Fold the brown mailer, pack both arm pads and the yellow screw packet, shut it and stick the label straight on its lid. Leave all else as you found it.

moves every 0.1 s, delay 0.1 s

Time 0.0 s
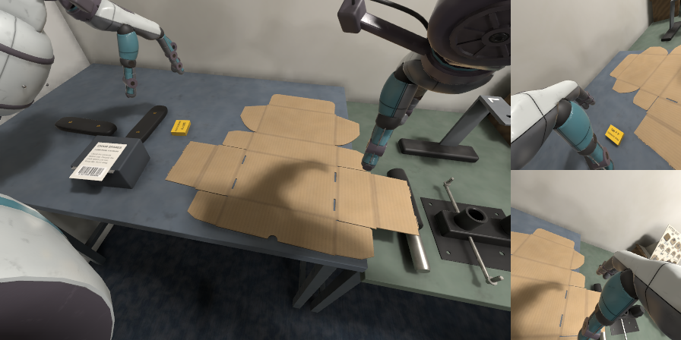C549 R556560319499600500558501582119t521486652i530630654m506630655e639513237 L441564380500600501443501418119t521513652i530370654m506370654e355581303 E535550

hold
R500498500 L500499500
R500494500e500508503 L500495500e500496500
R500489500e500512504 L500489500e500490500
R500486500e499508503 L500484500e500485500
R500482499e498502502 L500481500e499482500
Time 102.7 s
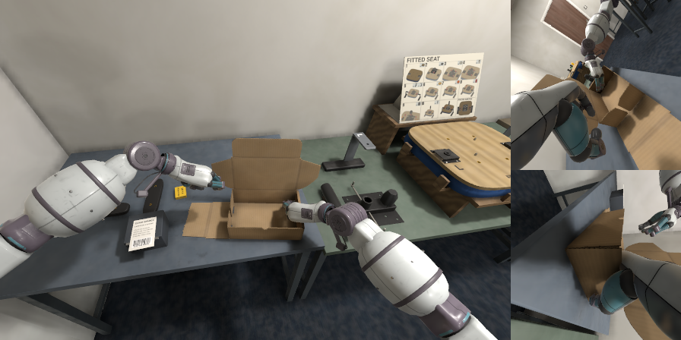C544 R543676378506565576400501506003t522548653i530571652m506572653e623635242 L460645378516590541402513512016t524468633i526416635m509446593e361605273 E505544

Lt500509511i500488513m499498516
Lt501524519i503471519m498484541
Lt499536517i504462514m499447556
Lt500534507i506473505m501436542
Lt497522499i506488500m502444518
Li504494498m502470502
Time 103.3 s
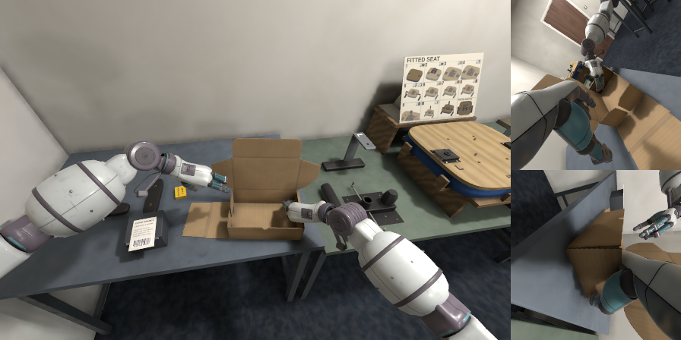C544 R543676378506565575400501506003t522548653i530571652m506572653e623635242 L460645378516590541402513512095t524504654i529376655m507400652e361605273 E505544

Li502496499m501487500
hold
Lm500498500
Lt500497501i501500500
L490501503499502497500t500492501i500504500m500503499
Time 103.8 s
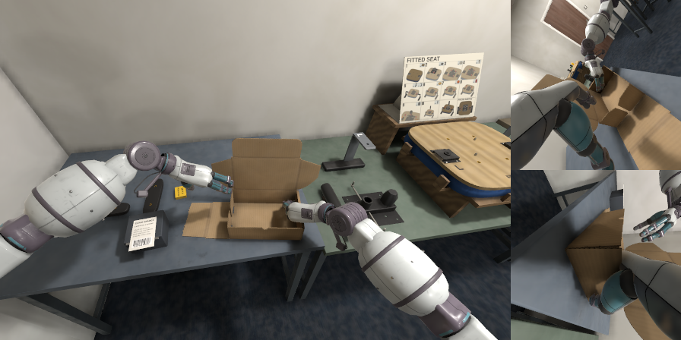C544 R543676378506565575400501506003t522548653i530571652m506572653e623635242 L460645378516590541402513512119t522513652i533371654m509370655e361605273 E505544

L475500507497504492500t500489501i500508501m500507500
L464499510496505489500t500489500i500509500m500510500
L461499511495505488500t500490500i501505498m500511500
R499513499510499501500 L463500511495506488500t499490500m500511500
R500513499510500503500 L466502511495506488500t499489500i500503499m500511500
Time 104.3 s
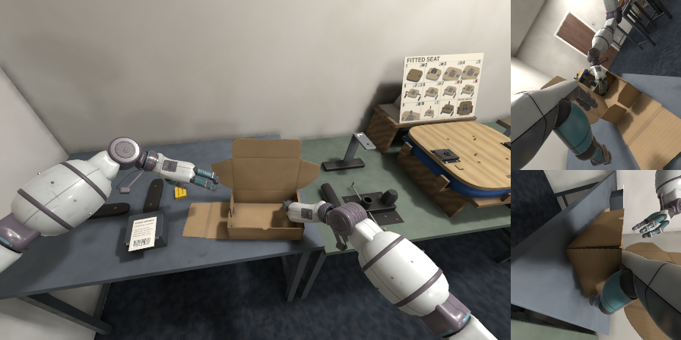C544 R543676378506565576400501506003t522548653i530571652m506572653e623635242 L448644381532588535405527517096t522499653i533384656m509380654e360605271 E505544

R501513499509500505500 L469505511496505488500t500489500i500506500m500511500
R501513499509499508500 L472507511496505489500t500489500i500509500m500511500
R501513499510499510500 L475510510495505489500t500490500i500511500m500511500
R502513499510499511500 L478513510495505489500t500491500i500511500m500511500
R501513498510499512500 L480517510495505490500t500492500i500511500m500511500
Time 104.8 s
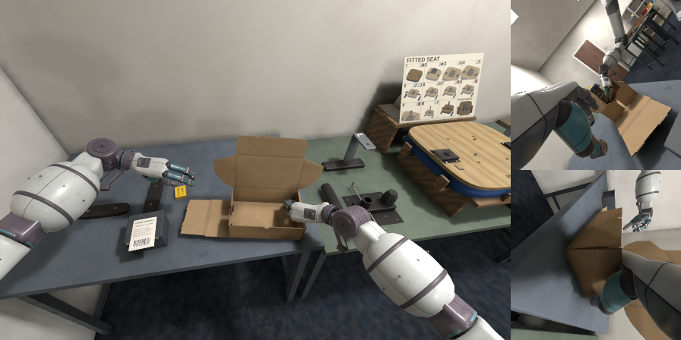C544 R544676378499565576401490508003t521548653i530571652m506573654e626633241 L432645385554581525416549524066t521482653i534394655m509398654e365610274 E505544

R501513498510499512500 L483518511496505490500t500499500i500511500m500505500
R500513498509500512500 L485520511496506490500t500499500i500505500m500504500
R496512498505503515500 L486521511496506490500t500498500i500505500
R494511498504503513500 L490516509496504493500t501492499i500503499m500505499
R493510498505503508500 Lt500499500i500502500m500501500
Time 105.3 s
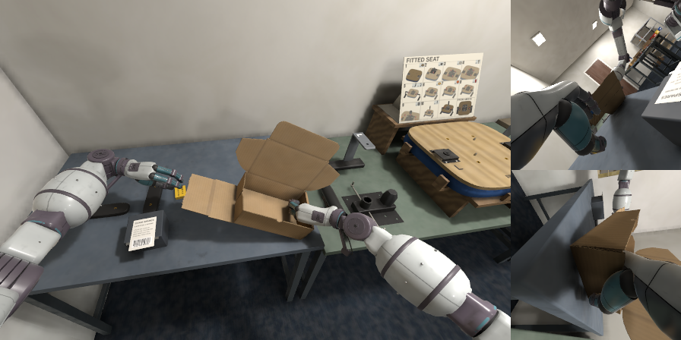C544 R546676379487561578404474505003t523549653i529573652m506571653e634625243 L423653389571569514431567528048t521476653i534407655m509408654e377613287 E505544

Lt500501500
hold
Lt500501500
hold
hold
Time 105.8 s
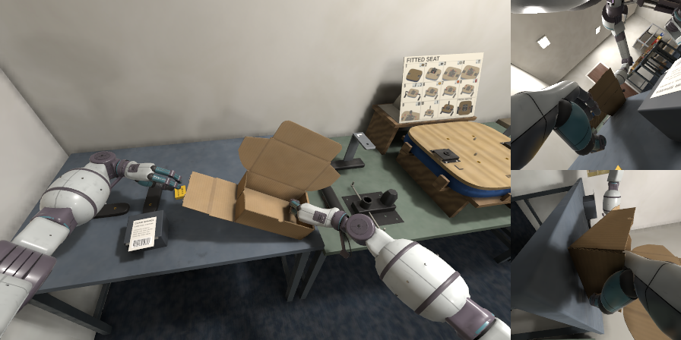C544 R546676378485561578406468507003t522548653i529572652m506571653e632628240 L422655389573567511433569527045t521475653i534409655m509410654e379613290 E505544

hold
R492509499506501501500
L499502501
hold
hold
L502501500e497498498
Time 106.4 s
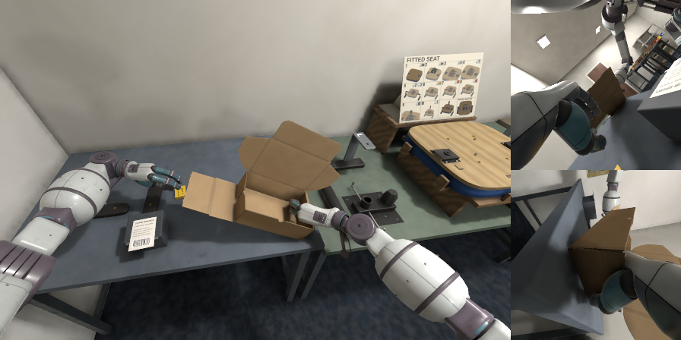C544 R546676378484561578406467506003t522548653i529572652m506572653e631629240 L422655389573568511432568527045t521475653i534409655m509410654e379613290 E505544

L511495495500499497500
L521488489500497494500
L526486486499497493500
L527486487499497493500
R493509499 L527494493500498493500
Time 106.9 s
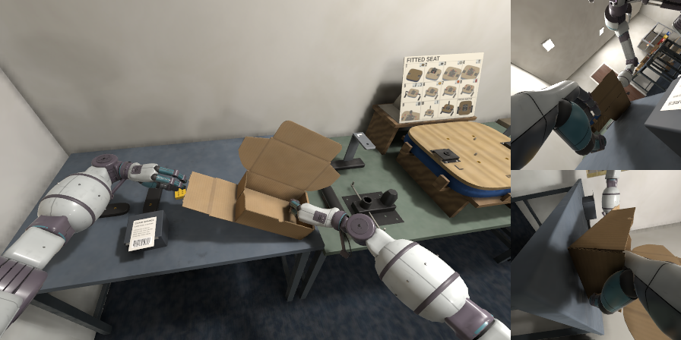C544 R546676378484561578406467506003t522548653i529572652m506572653e631629240 L430650385576563513436572525045t521475653i534409655m509409654e376616282 E505544

L524503498500500494500e509510497
Re486516488 L517502502e507504503
R493509499506502499500 L509496502
R491509499506502496500 L503498501500500501500
R491509499506501492500 L500504500500499503500
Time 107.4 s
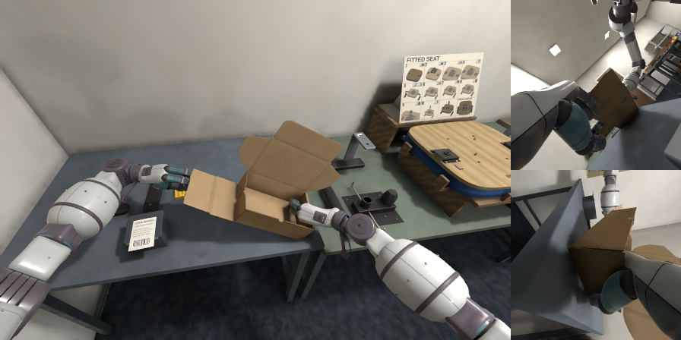C544 R546676378484561578406467506003t522549653i529573652m506572653e632628240 L440648383581558514441577524045t521475653i534409655m509409654e378620279 E505544

R491510499506501490500 L501507500500498504500
R491510499506502490500e503495506 L503510499500498504500
R491510499505502491500e496504501 L505511499500498504500
R492510499505501491500e488514494 L508512498500498504500
R493511499506501490500e482522488 L511512498500498504500
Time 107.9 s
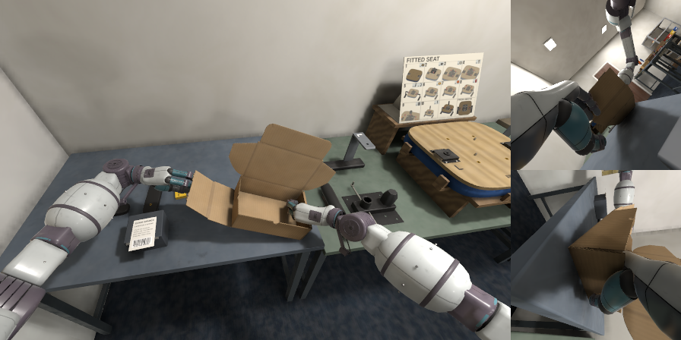C544 R544676378493563578402482505003t522548653i529572652m506571653e637622246 L441651383576563516435573523045t521475653i534409655m509410654e377620277 E505544

R494511499506502490500 L512513498500498504500
R495512499505502490500 L513516498500498504500
R496512500505501491500 L515516498500498504500m501499500
R497512500506501494500 L523507500502498503500
L531497502504498502500e503505497
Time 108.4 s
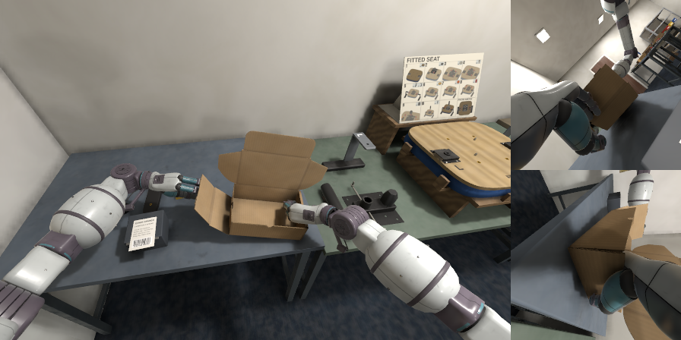C544 R543676378502563578400498505003t522548653i529572652m506571653e631628245 L448658381571568519430568521045t521475653i534409655m509410654e377623274 E505544

L536492503505499501500m500499501e505504500
L536493503504500500500e508505502
L536495503
L535499503
L532502501501499501500m499499500
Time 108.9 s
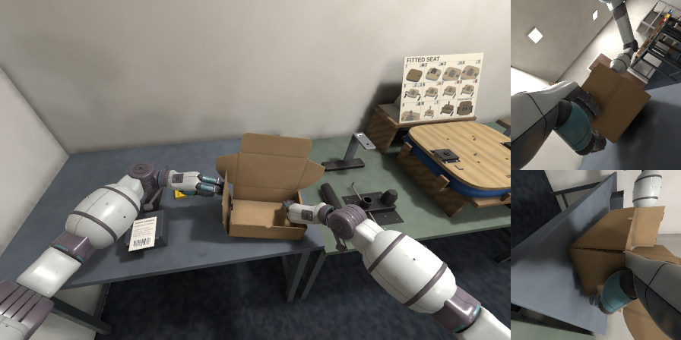C544 R543676378504563578400500505003t522548653i529572652m506571653e630629245 L465655382570567524428566524045t521475653i534409655m510409655e381626274 E505544

L528506498501498504500
L525512492502497507500i501494501
L523516489503497509500i502487503m501493502e492500491
L522517490505495513500i502482504m501490503
L521516494507493517500i503476505m501487504
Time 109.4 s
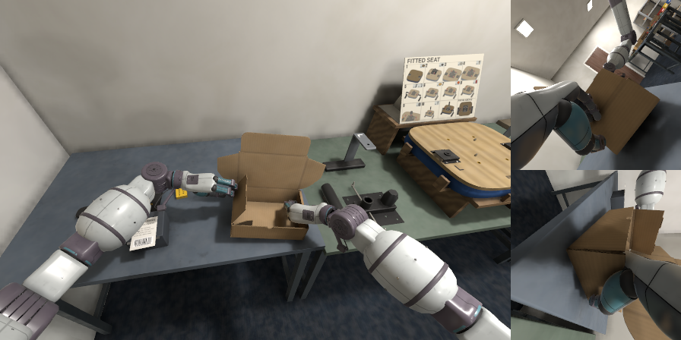C544 R545676379505563578400501506003t522546653i529570651m506570653e631629245 L476657381564572529423559523033t521475653i532426650m508418651e382627273 E505544

L521515497506492519500i503470506m501484505
L519515500504491520500i503466506m501484505
R492512500506499501500 L517518502501490521500i504459507m501487503
L516523504500490521500i504454508
L514529506498490519500i505449508m500498500
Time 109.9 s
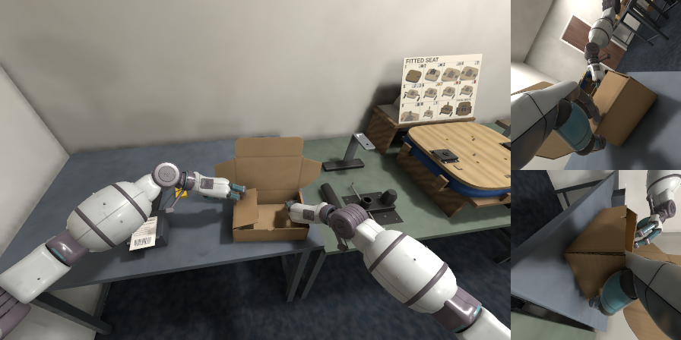C543 R545676380507563578400502507004t521544653i529567650m506569653e630630246 L479659380532585542405528515037t522475653i531432646m509403656e372618276 E505544

L512535507497491517500i505444508m500501500
L510541509496493514500i506441508m499507499
R492512500 L507545509496495511500i507437509m499508499
R500505506499500500500 L499505506499500499500i507434511m500508501
L496503505m501507502
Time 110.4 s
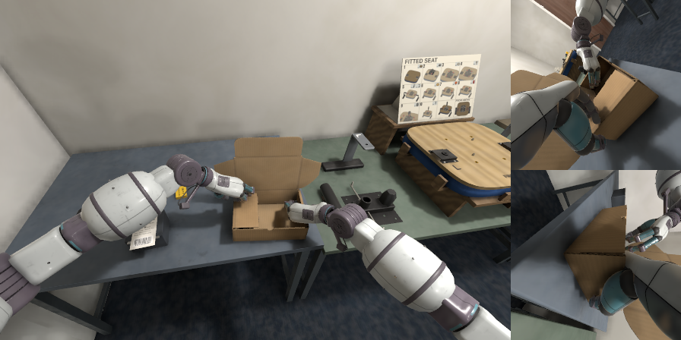C543 R545676381507563577400502507004t520544653i529568651m506569653e629630248 L481660382506591541400505503034t522475653i531437640m508404652e375614286 E505544

L500507507501500499500
Li503486497m500501500
Li499518502m500498501
R499504502 L499504501i497531503m500497501
Li497528502
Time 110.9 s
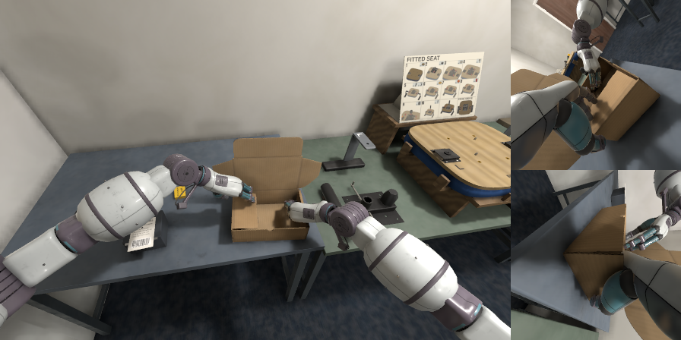C544 R545676379507565576400502507003t520547653i530570651m506571653e629629245 L481659380509591541400508504061t521475653i537376653m509411654e373614281 E505544

Li497528499
Rt506533485m501490496 L498506499i498523498
Li499520498
Li499514498
hold
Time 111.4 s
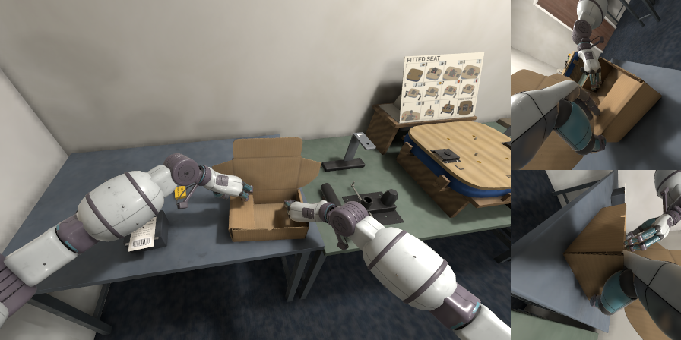C544 R545676379506565576400502507003t520547653i530570651m506572653e629629246 L481659380509590542400508504044t521475653i533411654m509409654e373614281 E505544

Li500508498
Li500506499
Li501505499
Li501504499
Li501503499
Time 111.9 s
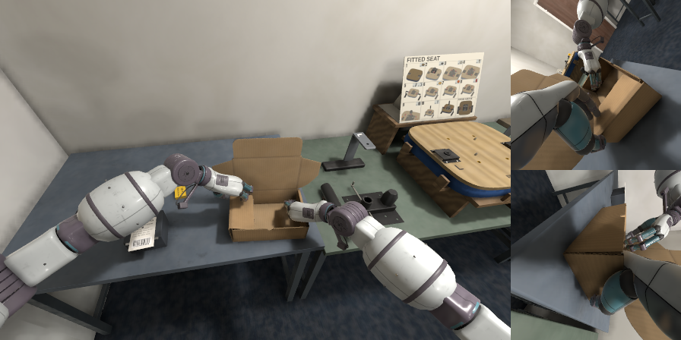C544 R545676379506565576400502507003t520547653i530570651m507572653e629629246 L481659380509590542400508504043t522475653i533414654m509409654e374614281 E505544

Li501502499
hold
L497507498499501499500i501501500
L497510494499502492500
L496511492500503488500i501500501
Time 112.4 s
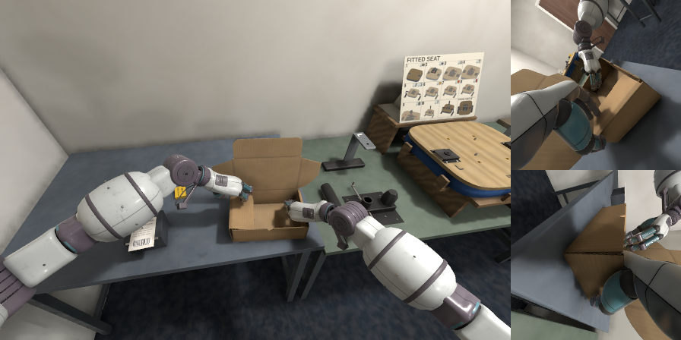C544 R545676379506565576400502507003t520547653i530570651m507572653e629629246 L481659380512590541401511504043t522475653i533413654m509409654e373614281 E505544

L497511492500504487500i501499501
L500509494500503489500
L504508496500502492500i501500500
L506506498500502496500i500499500
hold
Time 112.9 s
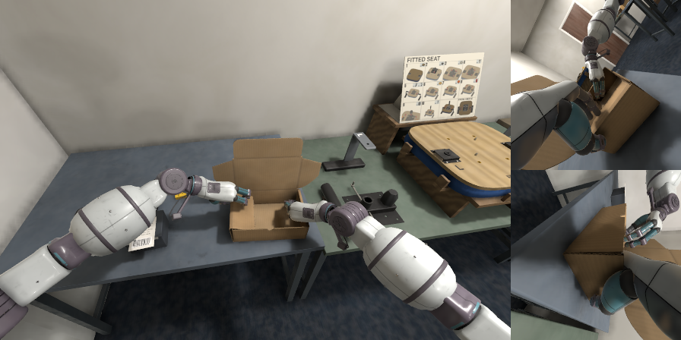C544 R545676379507565576400502507003t520547653i530570651m507572653e629629245 L483662377531586541405531509045t522475653i534411655m509409654e372618273 E505544

hold
L499502500500500500500
hold
Li500499500
hold
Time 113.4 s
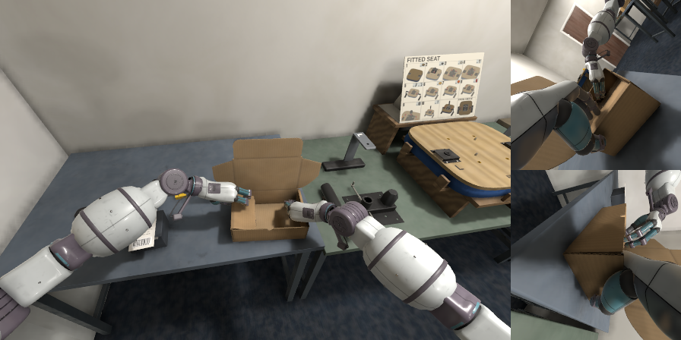C544 R545676379507565576400502507003t520547653i530570651m507572653e629629246 L483662377532585541405531510045t522475653i534410655m509409654e373619273 E505544

hold
hold
L502504500500498504500i500501500
L503506501500497508500
L503505502500496510500
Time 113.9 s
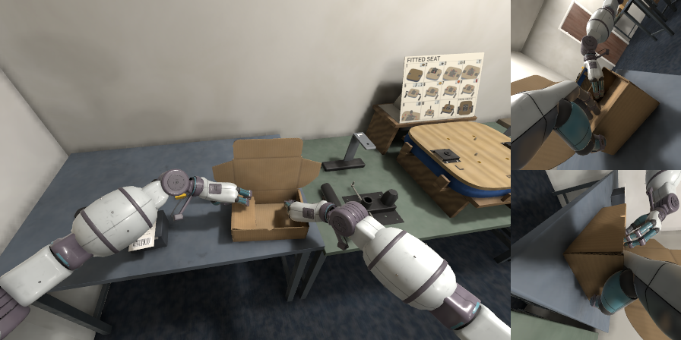C544 R545676379507565576400502507003t520547653i530570651m507572653e629629246 L483663376528587541404528508046t522475653i534409655m509409654e373619273 E505544

L503505502501495510500
L503506501501495510500
L503505501500496509500
Rt505532485 L502503501500498506500i500501500
hold
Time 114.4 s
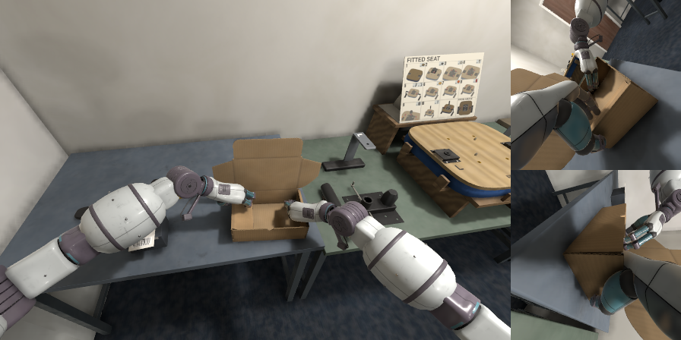C544 R545676379507565576400502507003t520547653i530570651m507572653e629629246 L484665377511590543401512501046t522475653i534409655m509409654e374617277 E505544

hold
Li500501500
L499502501
L500507502499498503500
L500512503498496507500
L501514503497496509500
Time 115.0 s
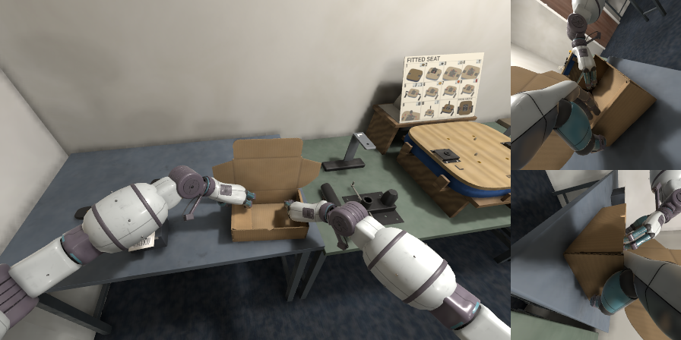C544 R545676379507565576400502507003t519547653i530570651m507572653e629629246 L484667378507590543400508499046t522475653i534409655m509409654e375617278 E505544

L501514503497496509500
L501510502
hold
L499501501500500501500
hold
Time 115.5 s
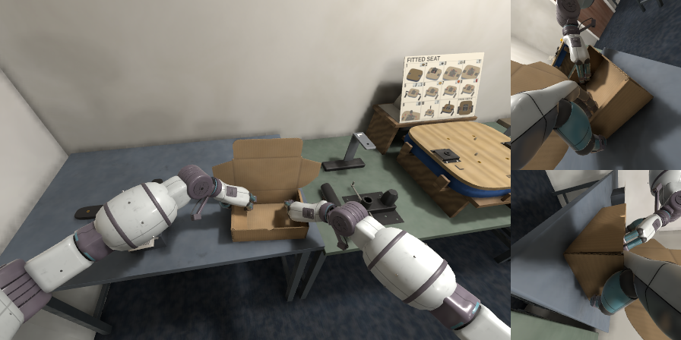C544 R545676379507565576400502507003t519547653i530570651m507572653e629629246 L483671378496592540400499494046t522475653i534409655m509409654e379619281 E505544

hold
L499504501497500500500t500498500m500502500
L498508501495500500500t500495500i500501500m500505500
L497511502494500500500m500505500
L497511501493500500500t500496500m500505500
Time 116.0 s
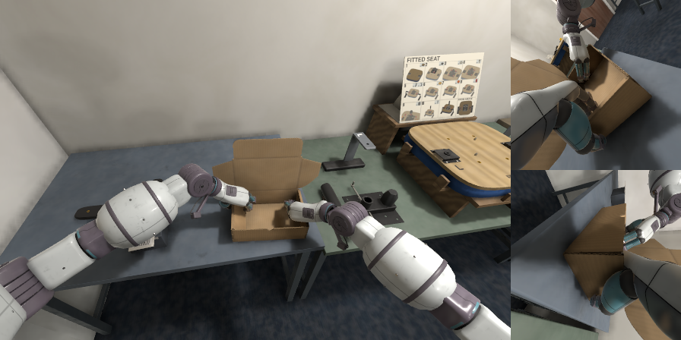C544 R545676379507565576400502507003t519547653i530570651m507572653e629629246 L483673378496593535400498494041t522472653i534409655m509412655e379619282 E505544

L497510501493500500500t500496500m500501500
L497510501494500500500t500496500m500499500
L496507501t500496500m500499500
L496503501t500496500
L495503501t499496500
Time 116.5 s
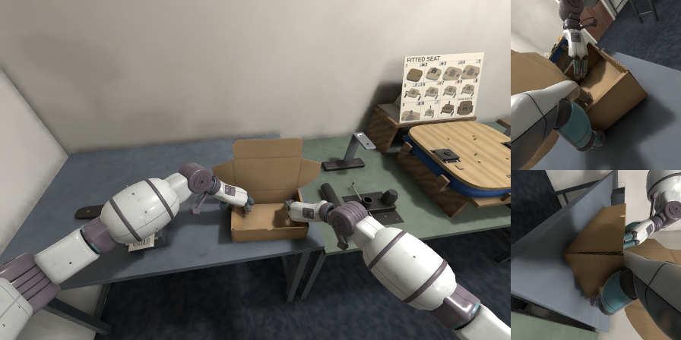C544 R545676379507565576400502507003t519547653i530570651m507572653e629629246 L481677378497596527400498495035t522466653i534409655m509412655e381619284 E505544

L495504501i500501500
L495503501t500497500m500501500
L495503500t500497500i500501500
Lt500497500
Lt500497500m500502499
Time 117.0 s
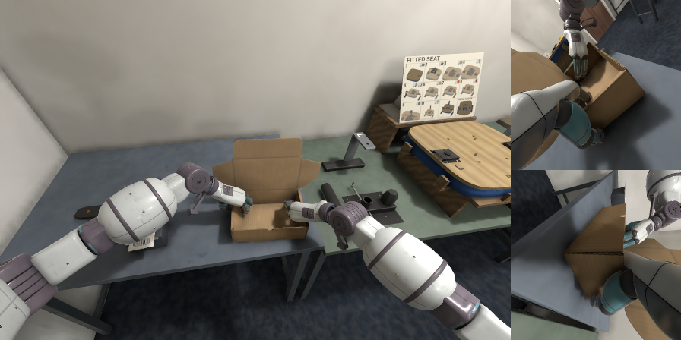C544 R545676379507565576400502507003t519547653i530570651m507572653e629629246 L480676378497596527400499495032t521461653i533407655m509410655e380618284 E505544

L498503501499500501500t500497500
Rt505532486m500489495 Lt500497500m500502499
L498503501500500501500t500497500i500501500m500501500
L498503500501500501500t500497500
L498503499506500501500t500497500
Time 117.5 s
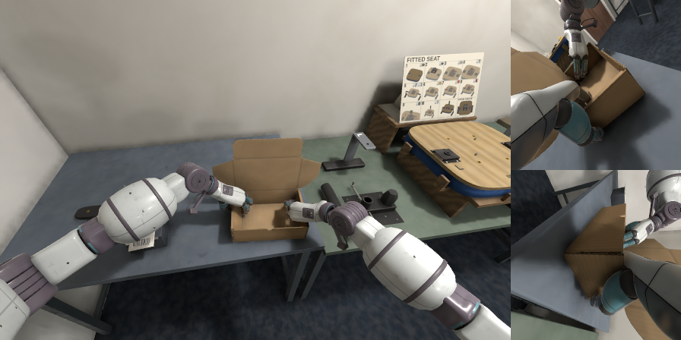C544 R545676379506565576400502507003t519547653i530570651m506572653e629629246 L480676378498596526400499495029t522457653i533406655m509409655e380618284 E505544

L498503498511500502500t500496498i500505499m500505498
L498503498514500502500t502483493i499511498m499511496
L498503498515500502500t503472488i499518497m499517494
L498503498515500502500t504469486i499519496m499518494
L499503498516500502500
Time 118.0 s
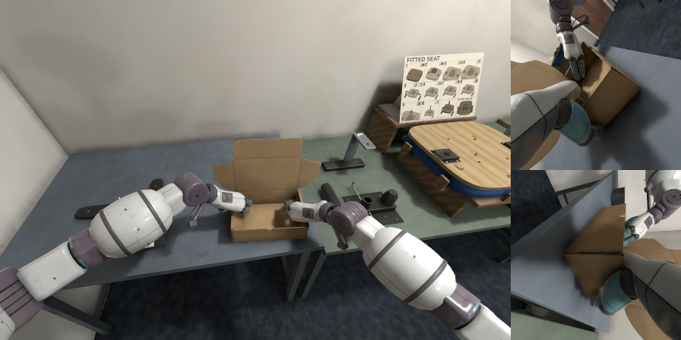C544 R545676379506565576400502507003t519547653i530570651m506572653e629629246 L480676378497589545400499495022t522454652i533409654m509413654e376619278 E505544

L499502498516500502500t503470487
L500501498515500502500t503471487
L502501498515500502500t503472487
L503500497515500502500i499507499m500509497
L504499497510500501500t502475488m500509497
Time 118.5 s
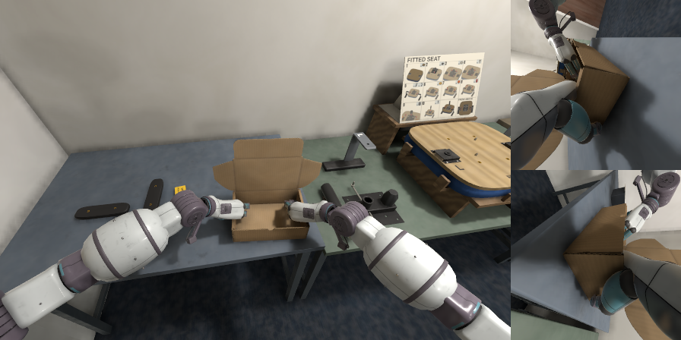C544 R545676379507565576400502507003t519547653i529570651m506571653e630629245 L479677378495575566400498494004t523446650i533421652m509422651e374623267 E505544

Lt501474488i499506499
Lm499510497
Lt501473487i500507498
Lt500473487
Lm499510496
L504500499506501500500t499476489i499506499m499509496
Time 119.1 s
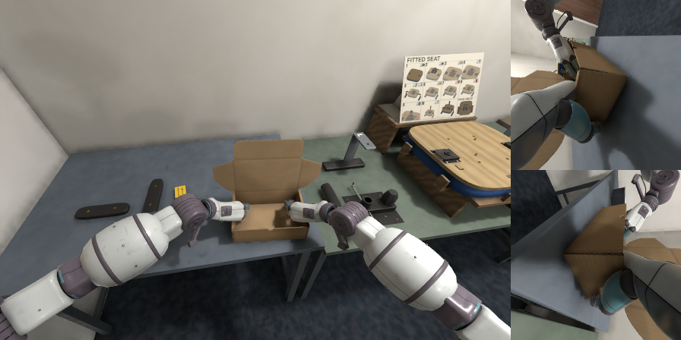C544 R545676379507565576400502507003t519547653i529570651m506571653e630629245 L478676377494573568400497494004t524446651i533421652m509422653e374624265 E505544

L503502499510501500500t498481492i499503500m500506498
L503505498514501500500t498485493i500501500m500505498
L503508498514501500500t497487495i500499500m500503499
L502512498513501500500t499487495i500501500
L501514499513502500500t499488496i499500500m499502499
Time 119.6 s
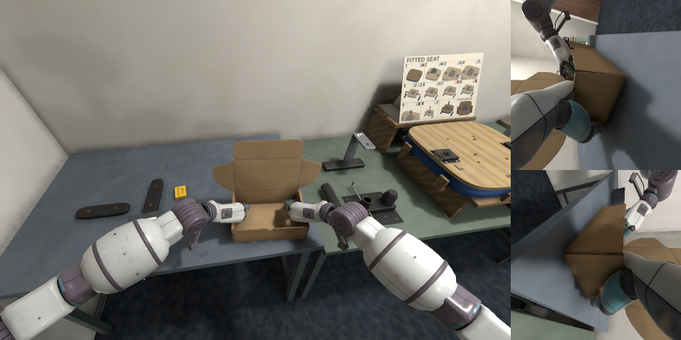C544 R545676379506564576400502507003t519547653i529570651m506571653e629629246 L479676378493568573400498493006t524448652i533421653m509422653e375627262 E505544

L501516499513502501500t499488496
L500516499513503501500t499489495i500499500m500501499
Lt499489495
Lt499489496
Li500499500
